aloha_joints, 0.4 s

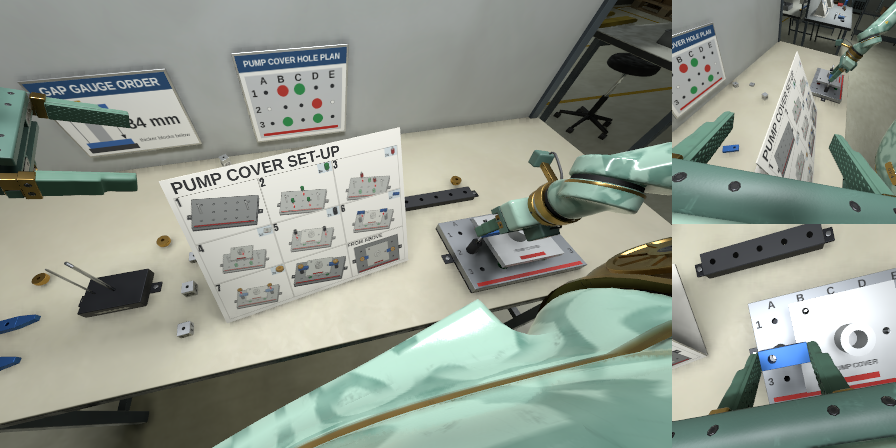R joints 28 122 -69 141 -141 34 61, 253 -464 963, 34 -8 -94, -24 -97 -1, 53. L joints 71 47 -48 106 -85 75 -63, 469 89 1199, 5 -90 -44, -100 -1 -9, 110. Torso joints 364. Base. Camera 123 -32 1391, 53 -26 -80, -44 -90 0
[1.241, 0.828, -0.833, 1.857, -1.478, 1.305, -1.106, 1.00, 0.493, 2.133, -1.200, 2.461, -2.467, 0.598, 1.068, 0.48, 0.364, 0.000, 0.000, 0.000]

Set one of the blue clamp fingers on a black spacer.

[1.241, 0.828, -0.833, 1.857, -1.478, 1.304, -1.106, 1.00, 0.492, 2.118, -1.210, 2.450, -2.473, 0.603, 1.071, 0.39, 0.364, 0.000, 0.000, 0.000]
